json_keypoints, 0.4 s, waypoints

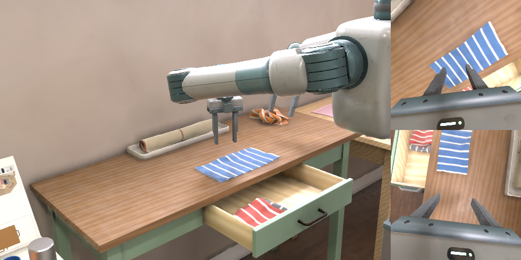R 638 -278 1004, 0 33 -94, 100 -1 0, 100. L 631 52 969, 0 1 -100, -46 -89 -1, 62. Base. Camera -589 1182 1622, 73 -59 -34, -64 -77 -4
{"right": {"points": [637.9, -317.7, 1117.2, 578.1, -277.6, 1004.1, 697.7, -278.7, 1003.7]}, "left": {"points": [631.1, 51.2, 1088.7, 612.5, 15.9, 968.4, 649.9, 88.7, 969.0]}, "base": [0.0, 0.0, 0.000]}

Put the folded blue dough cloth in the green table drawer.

{"right": {"points": [618.9, -391.4, 1116.5, 555.3, -323.0, 1017.9, 682.4, -324.0, 1017.1]}, "left": {"points": [614.3, 23.0, 1074.1, 607.1, -20.5, 953.8, 621.8, 67.8, 954.3]}, "base": [-0.1, 0.0, 0.000]}
